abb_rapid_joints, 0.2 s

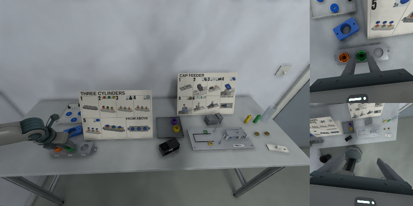R joints 145 29 -100 79 -45 115 -124, 487 -187 705, 0 0 -100, 0 -100 0, 128. L joints 95 95 -127 122 56 -53 55, 401 557 53, 27 7 -96, 25 -97 0, 39. Torso joints 829. Base. Camera 136 20 702, 73 16 -66, 22 -98 0
T_ROB_R: MoveAbsJ [145.0,29.1,-100.2,78.7,-44.6,115.2,-124.3], vmax, fine, tool0;
T_ROB_R: g_MoveTo 128.0;
T_ROB_L: MoveAbsJ [94.6,94.7,-126.9,122.1,56.4,-53.0,54.6], vmax, fine, tool0;
T_ROB_L: g_MoveTo 38.8;
Set_torso [828.8];
Set_base [0.0,0.0,0.0];

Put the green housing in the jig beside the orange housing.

T_ROB_L: MoveAbsJ [94.6,92.0,-126.0,118.9,63.7,-55.3,50.7], vmax, fine, tool0;
T_ROB_L: g_MoveTo 26.7;
Set_base [0.0,0.1,0.0];
